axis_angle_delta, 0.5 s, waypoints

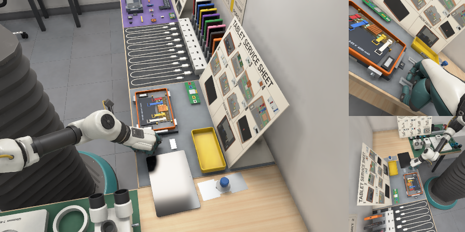R 255 -442 760, 5 -4 -100, 77 -63 6, 6, tips 18 32 106, 19 61 108, 7 44 64, -10 43 57, -22 42 52. Base. Camera -60 -851 1541, 48 43 -77, 65 -76 -2

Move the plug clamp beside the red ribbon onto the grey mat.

position: -0.1 0.0 -0.2; rotation: 0.51 0.81 -0.29 0.2; gripper: 1.4; thumb: 0.0 -0.5 0.1; index: -0.1 0.6 0.1; middle: 0.0 0.0 0.0; ring: 0.0 0.0 0.0; little: 0.1 -0.1 0.0
